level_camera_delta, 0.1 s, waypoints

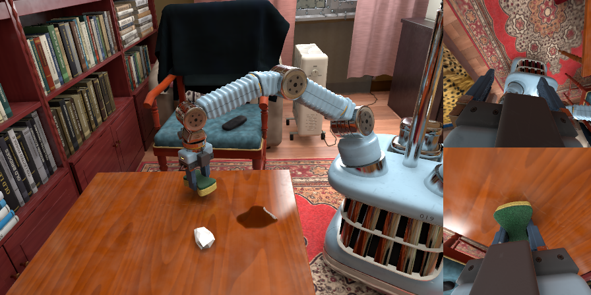R -107 565 832, 0 100 0, -74 0 -67, 41. L 560 250 543, 0 100 0, -81 0 58, 94. Camera 613, -3 47 88, 100 7 0

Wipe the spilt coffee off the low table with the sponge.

R512490481500500500498 L501500500500500500500
